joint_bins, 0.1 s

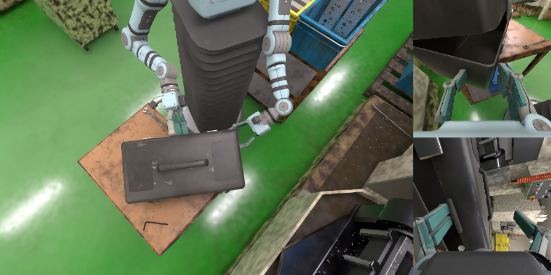R joints -24 27 131 -20 -43 -31, 407 -332 986, 94 -21 -28, 23 -26 94, 120. L joints 37 -15 35 50 -68 84, 461 -118 851, 5 -86 -51, -100 -6 0, 64. Torso joints 402. Camera 683 -351 1670, -32 15 -94, 39 92 1

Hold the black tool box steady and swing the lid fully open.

128 128 128 128 128 128 255 128 128 128 128 128 128 135 128
